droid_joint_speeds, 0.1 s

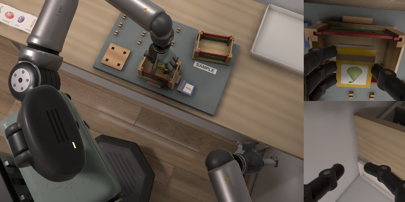R joints 127 45 -128 133 -74 -40 41, 574 -284 236, 76 -22 -62, -37 63 -68, 27, tips 0 -23 145, 23 102 129, 0 21 146, -23 102 129. L joints 114 40 -120 115 -70 11 107, 480 209 122, 0 0 -100, -58 81 0, 45, tips 0 32 144, 23 -31 146, 0 -31 146, -23 -30 146. Torso joints 726. Base. Camera 204 -191 1235, 15 25 -96, 86 -52 0

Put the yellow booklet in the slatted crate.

[0.00, 0.00, 0.00, 0.01, 0.00, 0.00, 0.01, 0.79, 0.000, 0.000, 0.000, 0.000, 0.000, 0.000, 0.000, 0.000, 0.000, 0.000, 0.000, 0.000, -0.27, -0.02, -0.06, -0.08, 0.14, -0.25, -0.05, 0.76, 0.000, 0.000, 0.000, 0.000, 0.000, 0.000, 0.000, 0.000, 0.000, 0.000, 0.000, 0.000, 0.000, 0.000, 0.000, 0.00]
